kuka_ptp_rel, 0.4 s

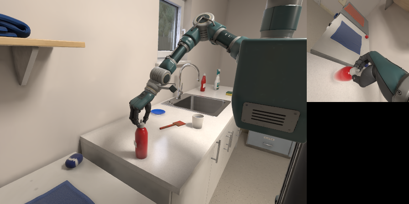R joints 121 22 -141 114 92 -9 9, 464 38 1076, 10 -2 -100, 25 97 1, 17, tips 15 26 123, 24 60 125, 6 54 124, -10 42 56, -22 42 51. Torso joints 835. Camera 40 545 1375, 55 -78 -29, -81 -58 3

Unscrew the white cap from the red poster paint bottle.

PTP_REL {A1 -12.40, A2 8.63, A3 16.01, A4 -3.63, A5 10.88, A6 -15.29, A7 -26.99}
GRIP(1.9)
